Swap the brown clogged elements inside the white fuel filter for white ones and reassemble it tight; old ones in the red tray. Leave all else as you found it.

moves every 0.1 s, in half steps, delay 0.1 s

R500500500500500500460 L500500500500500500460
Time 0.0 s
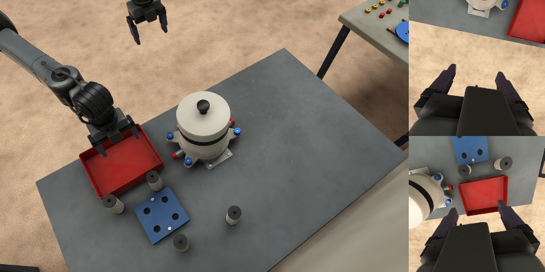C562 R436679341500600500417500445094e362616393 L454660436500600500417500445094e420617519

R491498495495498497460 L495498493495504497460
R478494486490496493460 L485494481488508492460
R464490482484492487500 L477490470481512488460
R460484477479488485460 L474488462476518485465
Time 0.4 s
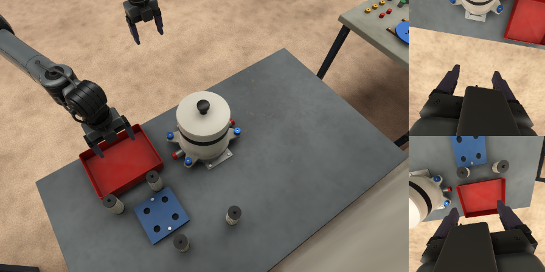C562 R432678339504600495418500443083e359618394 L452659433504600494414500448070e422616521

R459484479477486484467 L472486459473520486500
R462484478478486482500 L474484458472522488500
R464482482479484480500 L479482458473524491500
R465482484479484480500 L482482457473526491500
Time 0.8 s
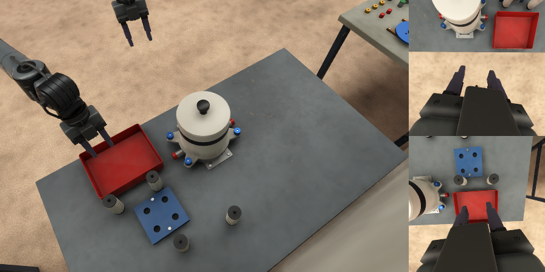C562 R424674334518596479424500435042e343623399 L446656424511596474407501462046e440613528

R467482490479484480500 L482482457472526493500
R472482493481482479500 L490482459474526494500
R473482495483480480500 L490482459475528496500
R474480498483480480500 L495482457475528496500
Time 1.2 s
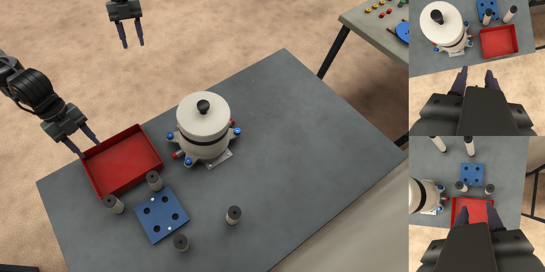C562 R417670332536588469434500425042e331625408 L443652415509588454402500481042e463608527

R474478502483480480500 L498482456476530499500
R478478509486480479500 L508478454479530498500
R478476513488476480500 L512478454481532502500
R477476518489474481500 L519478454483534503500
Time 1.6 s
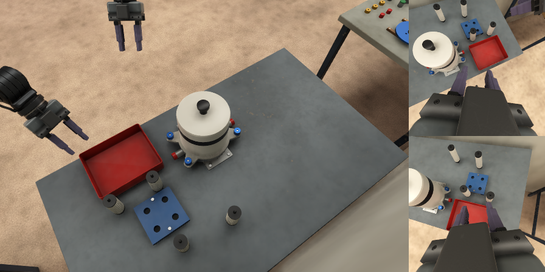C562 R412665334554577466447500415042e325625418 L443648405498579438400500504042e466607526

R477474524491474482500 L529476452486534502500
R475470532494472486500 L537474449487534503500
R473466540497470489500 L548472446492534503500
R470460545498470495500 L560470443497534501500
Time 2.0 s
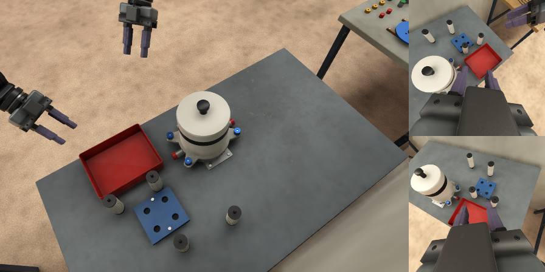C562 R406658340569568474465499406042e319624422 L450642394480572433404500529042e478606516

R471460544502476501500 L560468452502528501500
R476462533503482504500e461492467 L546466467503520499500
R486472520e466492469 L527476482503510499500
Re482496482
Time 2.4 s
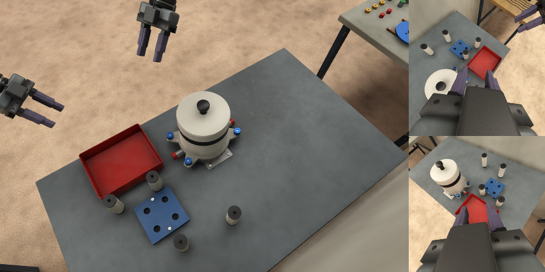C562 R400650348572568486481499402042e310623417 L462635385468572438411500546042e491602500

R501500503502498501500
R502500501 L500500500
R501498498500500500500
hold
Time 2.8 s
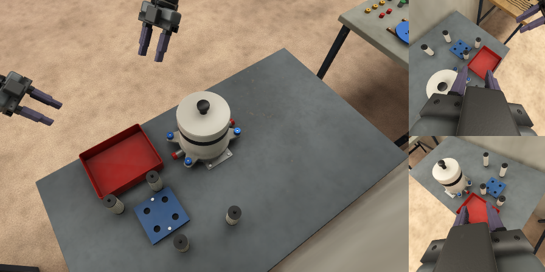C562 R400649349572568487482500402042e308622415 L462635385467572439412500547042e492601498

B501504501
B502514503
B504527506
B505540509
